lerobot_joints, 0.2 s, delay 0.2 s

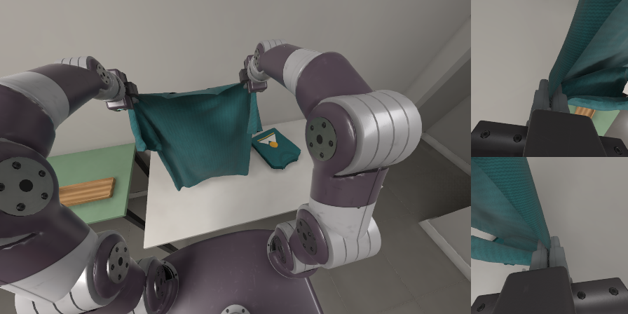R joints 0 -3 18 87 0 31 -91, 562 -192 1548, 74 0 -67, 67 0 74, 6. L joints 1 8 -5 101 0 29 -90, 562 194 1548, 74 1 -67, -67 0 -74, 7. Torso joints 991. Base. Camera 15 -17 1860, 60 -14 -79, -23 -97 0
{"right_j1.pos": 0.4, "right_j2.pos": -3.4, "right_j3.pos": 17.8, "right_j4.pos": 86.9, "right_j5.pos": 0.3, "right_j6.pos": 31.0, "right_j7.pos": -90.6, "right_grip.pos": 7, "left_j1.pos": 0.7, "left_j2.pos": 7.9, "left_j3.pos": -5.2, "left_j4.pos": 100.8, "left_j5.pos": 0.2, "left_j6.pos": 28.8, "left_j7.pos": -90.4, "left_grip.pos": 7, "t1.pos": 991.1, "forward.pos": 0.0, "left.pos": 0.0, "turn_left.pos": 0.0}

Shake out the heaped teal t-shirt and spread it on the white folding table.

{"right_j1.pos": 0.5, "right_j2.pos": -2.5, "right_j3.pos": 16.9, "right_j4.pos": 85.3, "right_j5.pos": 0.3, "right_j6.pos": 32.7, "right_j7.pos": -90.7, "right_grip.pos": 5, "left_j1.pos": 0.7, "left_j2.pos": 8.5, "left_j3.pos": -5.8, "left_j4.pos": 99.1, "left_j5.pos": 0.1, "left_j6.pos": 30.6, "left_j7.pos": -90.4, "left_grip.pos": 5, "t1.pos": 991.1, "forward.pos": 0.4, "left.pos": 0.0, "turn_left.pos": 0.0}
